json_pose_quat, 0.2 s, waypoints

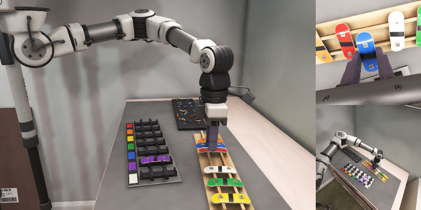R 722 -202 75, 0 0 -100, -18 -98 0, 27. Base. Camera 500 -749 375, 13 94 -31, 99 -15 -2
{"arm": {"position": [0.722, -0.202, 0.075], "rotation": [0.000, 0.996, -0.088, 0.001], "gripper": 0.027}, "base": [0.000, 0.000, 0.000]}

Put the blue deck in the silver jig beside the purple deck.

{"arm": {"position": [0.674, -0.178, 0.087], "rotation": [0.000, 0.998, -0.062, 0.001], "gripper": 0.022}}
